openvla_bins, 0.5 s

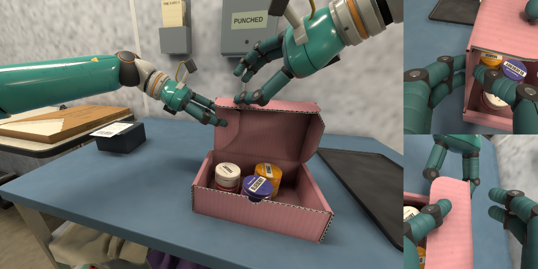R 79 -95 300, -56 22 80, 22 -89 40, 42, tips 0 -31 146, 12 28 146, -12 28 146. L 46 -32 365, 88 47 10, -11 39 -91, 2, tips 0 10 143, 12 -8 145, -12 -10 146. Base. Head 16 23. Camera 265, 0 -92 -40

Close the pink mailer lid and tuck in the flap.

128 130 126 126 130 127 88 128 130 127 128 128 128 128 128 128 118 128 126 128 128 128 92 128 147 129 128 108 129 128 110 129 128 128 128 128 128
